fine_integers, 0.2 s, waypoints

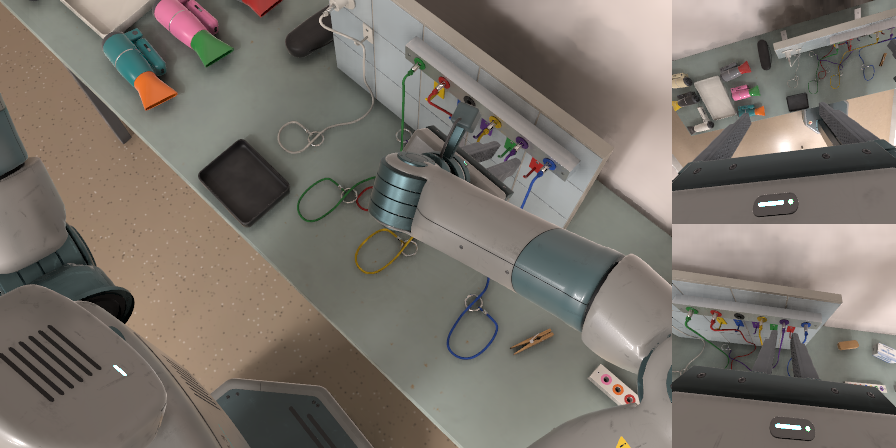R 619 40 292, 70 6 -71, 8 -100 0, 25. L 517 453 556, 0 0 -100, 0 -100 0, 128. Base. Camera 220 -206 1185, 18 33 -93, 77 -63 -7
61884,3983,29215,-28740,-1139,-11880,2504,51717,45273,55558,31397,3,-23,12800,0,0,0

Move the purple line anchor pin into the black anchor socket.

63890,4124,27207,-28682,-1364,-11843,2004,51756,45260,55542,31391,3,-24,12800,2,-4,-2
